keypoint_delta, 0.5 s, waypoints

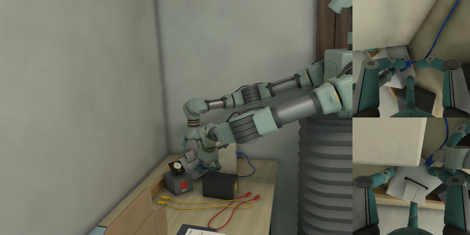R 48 532 1372, -3 100 -5, -60 -6 -80, 72, tips 0 -49 147, 44 23 147, -25 24 146. L 97 559 1297, -4 83 56, 79 37 -49, 35, tips 0 21 132, 19 -11 132, -28 -19 134. Base. Camera 625, -2 24 97, 100 8 0

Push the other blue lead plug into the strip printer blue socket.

R495482503504501502492499496t500501500i496502499m483500501 L500477494496498503506502497t500502500i500500500m509508498 B500500500
